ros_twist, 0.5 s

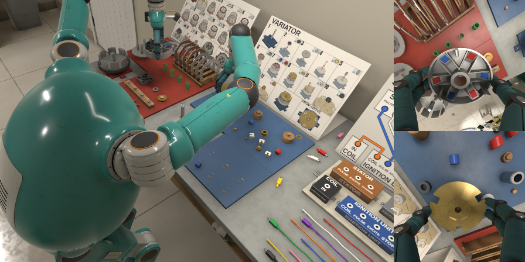R 599 37 900, 0 0 -100, -93 37 0, 94, tips 0 -59 146, 12 52 147, -12 52 147. L 418 277 1028, 0 0 -100, -55 -83 0, 101, tips 0 61 145, 12 -56 146, -12 -56 147. Base. Camera -118 -645 1644, 44 55 -71, 80 -60 4

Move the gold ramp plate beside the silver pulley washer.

right_twist: {linear: {x: -0.003, y: 0.000, z: -0.021}, angular: {x: 0.00, y: -0.01, z: 0.02}}
right_gripper: {position: 0.080}
right_thumb: {thumb_x: 0.000, thumb_y: 0.000, thumb_z: 0.000}
right_index: {index_x: 0.000, index_y: 0.000, index_z: 0.000}
right_middle: {middle_x: 0.000, middle_y: 0.000, middle_z: 0.000}
left_twist: {linear: {x: 0.000, y: 0.000, z: 0.000}, angular: {x: 0.00, y: 0.00, z: 0.00}}
left_gripper: {position: 0.086}
left_thumb: {thumb_x: 0.000, thumb_y: 0.000, thumb_z: 0.000}
left_index: {index_x: 0.000, index_y: 0.000, index_z: 0.000}
left_middle: {middle_x: 0.000, middle_y: 0.000, middle_z: 0.000}
cmd_vel: {linear: {x: 0.000, y: 0.000}, angular: {z: 0.000}}
